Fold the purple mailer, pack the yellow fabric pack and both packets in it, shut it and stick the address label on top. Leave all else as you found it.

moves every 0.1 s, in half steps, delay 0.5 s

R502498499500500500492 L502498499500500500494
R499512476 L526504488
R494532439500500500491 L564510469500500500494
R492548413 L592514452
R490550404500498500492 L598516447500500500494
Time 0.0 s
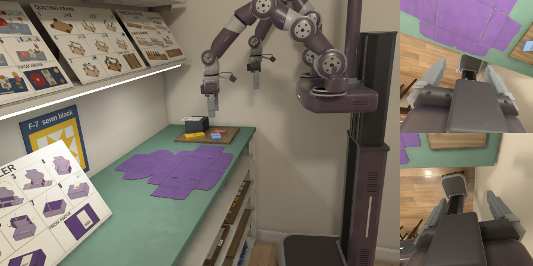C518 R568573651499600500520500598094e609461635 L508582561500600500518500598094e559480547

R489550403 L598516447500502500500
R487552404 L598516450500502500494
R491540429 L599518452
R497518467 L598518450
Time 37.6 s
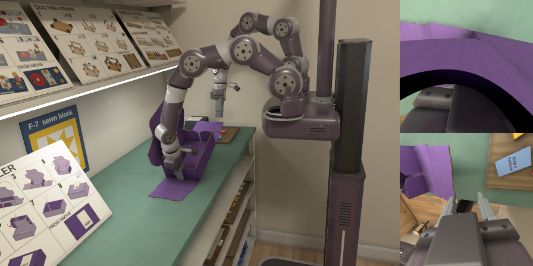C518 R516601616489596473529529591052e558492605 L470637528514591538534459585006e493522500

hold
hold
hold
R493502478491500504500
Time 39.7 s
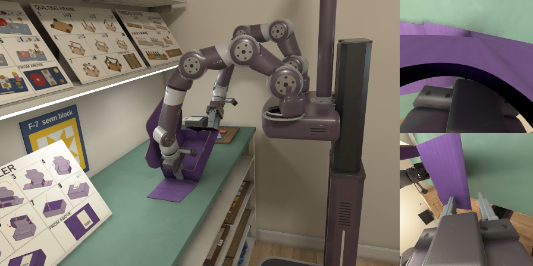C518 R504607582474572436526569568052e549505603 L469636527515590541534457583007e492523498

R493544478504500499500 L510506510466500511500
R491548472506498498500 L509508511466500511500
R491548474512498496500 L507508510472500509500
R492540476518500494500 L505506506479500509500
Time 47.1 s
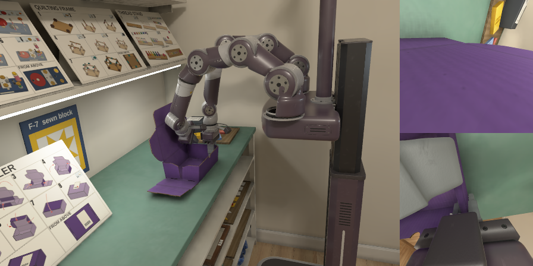C518 R503637574500600500539500592013e524513575 L485620583529565570525424560000e500523524

hold
hold
hold
hold
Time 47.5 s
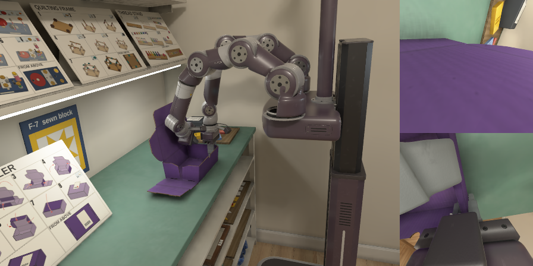C518 R503637574500600500539500592013e524514575 L485621583529564571525423559000e499525523

hold
R503506500500498500510
hold
L506524501
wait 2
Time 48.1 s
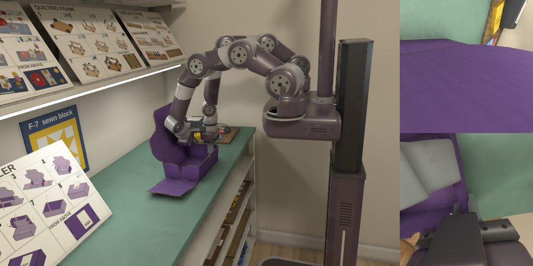C518 R503637574500600500539500592013e524514575 L485621583530563571524423559000e499526523

R498500501500500500492
hold
hold
hold
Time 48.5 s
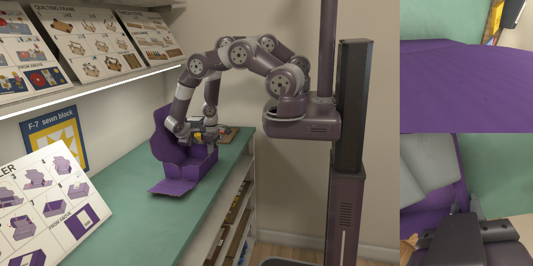C518 R503638574500600500539500592023e524515575 L485621583530563571524423558000e499526523

hold
R498500501500500500492 L506506501
R498500501500500500492 L506492501
R500500503500500500493 L504490502
R503500500500500500494
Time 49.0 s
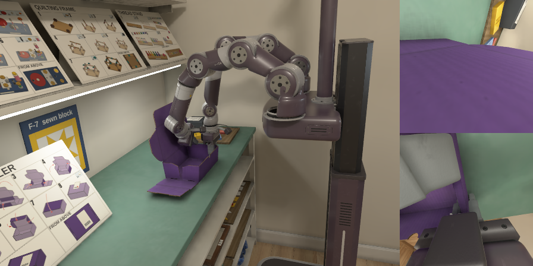C518 R503638574500600500539500592015e524514575 L484621583530563571524423558000e499526523

R504500499502500499494 L505500496
L503506498
L502510499
L502514499
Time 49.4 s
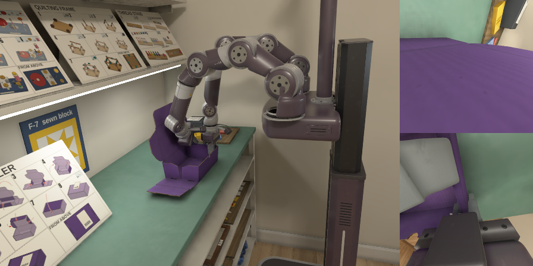C518 R503638574500600500539500592013e524514575 L485621582529565571524424560000e499524523

L502518499
L503522500
L503524500
L506526501
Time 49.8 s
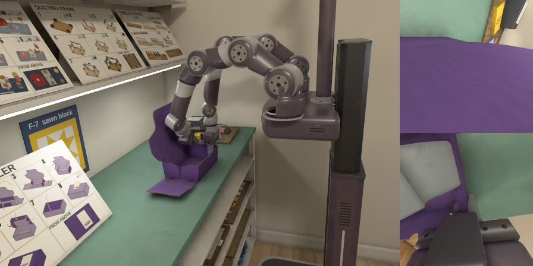C518 R503638575500600500539500592013e524514575 L485620582529565570525424560000e499524523

hold
hold
hold
hold
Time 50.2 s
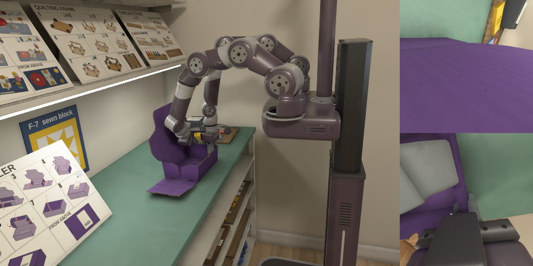C518 R503638575500600500539500592013e524514575 L484621582529564571525423559000e499525523

hold
R503500500500498500510
hold
hold
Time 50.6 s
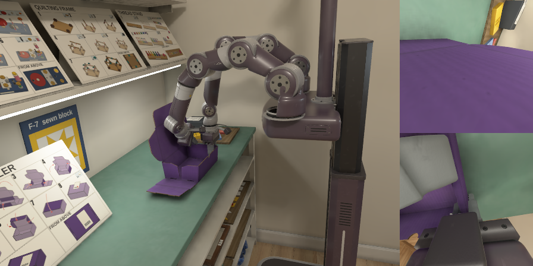C518 R503638575500600500539500592013e524514575 L484621582529563572524422558000e498526523

R500498500500500500500 L508526501
hold
R500500503500500500492
R500500503
hold
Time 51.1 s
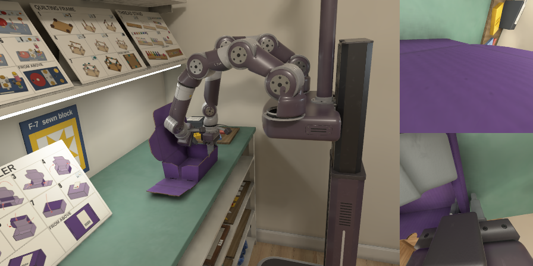C518 R503638574500600500539500592023e524515575 L484621582529563572524422558000e498526523

hold
hold
L508524501
R498502504
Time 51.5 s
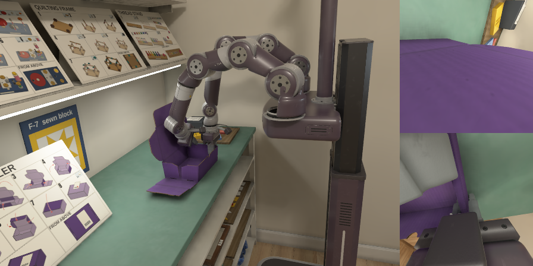C518 R503638574500600500539500592015e524514575 L484621582529563572524422558000e498526523

hold
hold
hold
hold
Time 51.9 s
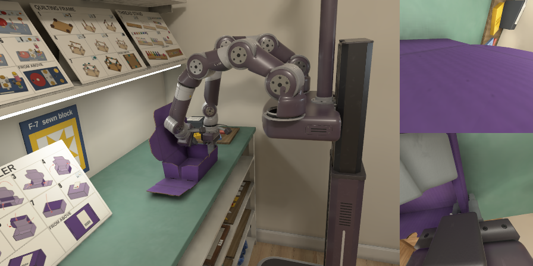C518 R503638574500600500539500592015e524514575 L484621582529563572524423558000e498526523

R500500500500500500492 L505496494
R500500500500500500485 L503478478496500501510
R498498504 L487472434497500502506
R499500508 L475482385497500502500
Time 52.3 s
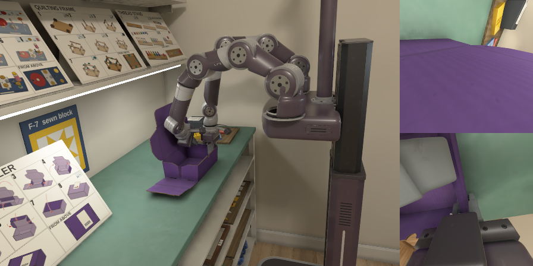C518 R503638575500600500539500592015e524515575 L484622582529564571525423559000e498527523

R495500514496500501500 L467488364492500503500
R491498517492500503500 L462488365486502505518
R491500524488502504500 L461478374480502507500
R491500527485502507500 L462468381476502508518
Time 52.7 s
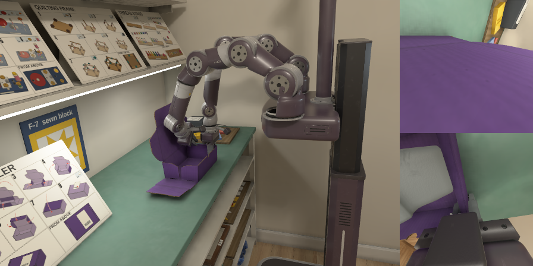C518 R502638575500600500539500592013e524514575 L483619576529565570525424560010e498522519

R498500527480500507500 L467456384473502511500
R501498524479500509500 L472446385470502513508
R506500521477502510500 L476438390469502512500
R508500517477502510500 L476436393469502512508
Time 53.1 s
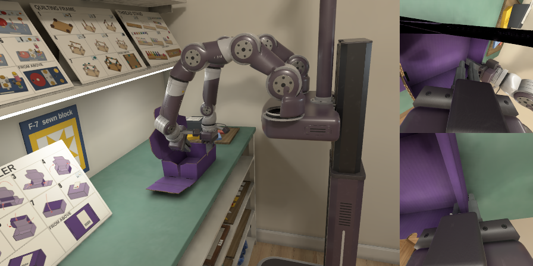C518 R501638578499600497538504592013e524515578 L476616552527570566527428564020e495517507

R507498512477500510500 L473438395469502512500
R504498509479500509500 L469446397470502510507
R504498505482500509500 L472472408472500509500
R504500502483500508500 L479504420476500508500
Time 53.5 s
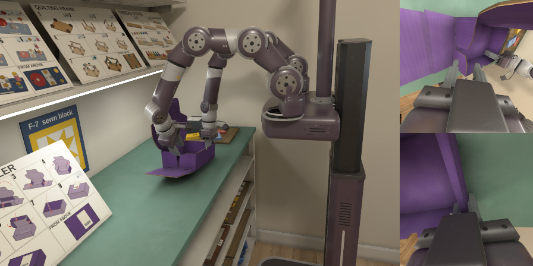C518 R500638584492598481538520590013e529517590 L469605525520584550533446577037e499501493

R503500500489500506500 L489542440482500506500
R501498502492500503500 L498564458488502504500
L500548477
L501518492
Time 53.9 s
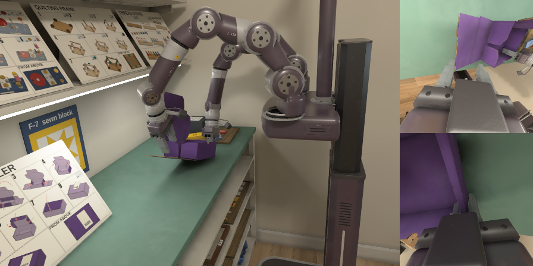C518 R501638586486593467536536586013e534520597 L462595505513594533537465586052e504492487

hold
hold
hold
hold
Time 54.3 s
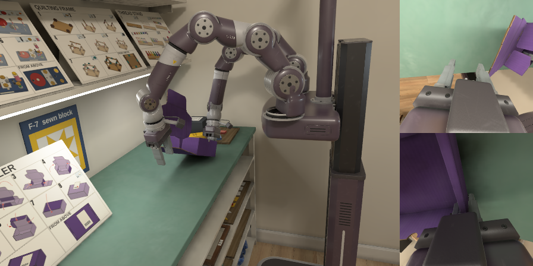C518 R500638586484591461535542584013e535522599 L461605496511596525539473588052e501497484

R503498498
hold
hold
hold
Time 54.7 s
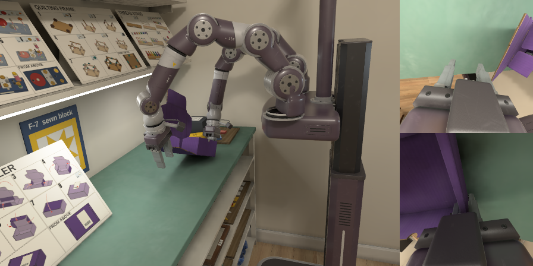C518 R501638586484591462535542584013e535522599 L461605496510596524539474588052e501497484

L515510519514498495500
L525516536524496489500
L528500544530496487500
L524474545531498488500
L525466552534500492500
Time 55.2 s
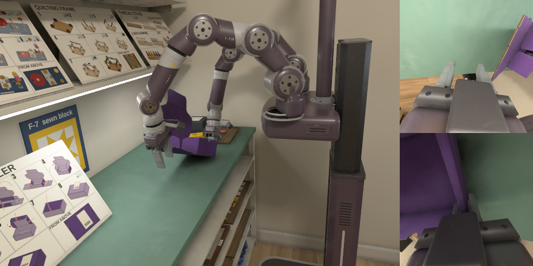C518 R501638586484591462535542584013e535521599 L461605496510596524539474588052e501497484

L526474561536502498500
L530496565536502500500
L531516567534502502500
L533532570524502495500
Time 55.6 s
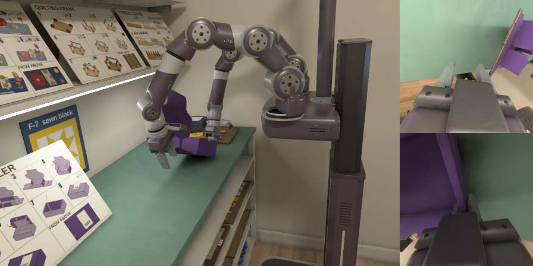C518 R501638586484591462535542584013e535521599 L464607501516592537535460585052e499500483

L528532567511502489500
L527524558502502486500
L525514549497500487500
R503498498506500498500 L517500532498500491500
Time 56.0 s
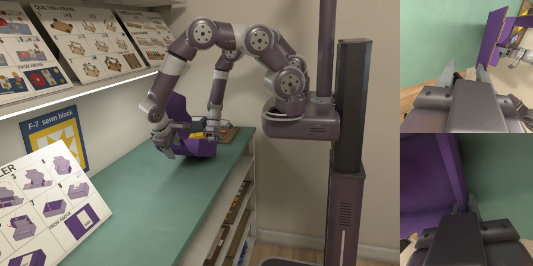C518 R501638586485592464536539585015e535521598 L469602514518578560534438570051e499502483

R503498498510500497500 L511490517
R503500498518500494500 L505496506
R504502499526500488500 L504506505
R502502499530498487500 L505522506
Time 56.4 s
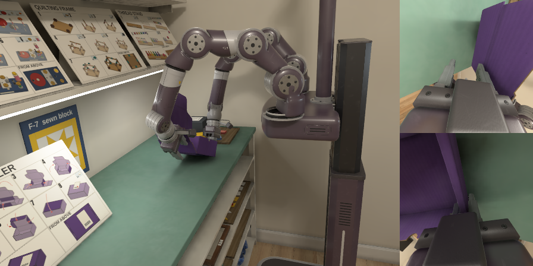C518 R501638586483590461535543583013e536522599 L475608527525572565530430565052e495507489

R500502497530498487500 L507532512498500501500
R503502498532500486500 L509542518495500504500
R504502499533500487500 L510544523494500505500
R505504496529500488500 L514544525486500505500
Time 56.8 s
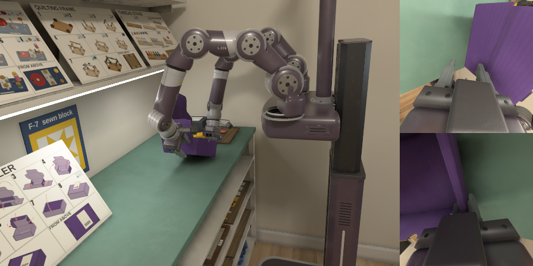C518 R501638586486594468537535586013e534519596 L476608530527572564527430566051e495507491

R504504495527500489500 L517542532479500509500
R504502495 L515538529464498515500
L513530520449498522500
L510530510438500525500
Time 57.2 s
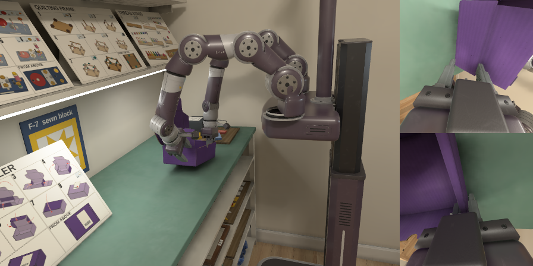C518 R500638586494599487539515591014e527515589 L477616532526573563529432568050e493512494

L508534501438500525500
R502502499 L505542494449500522500
L501548492461500518493
L495540494473500513500
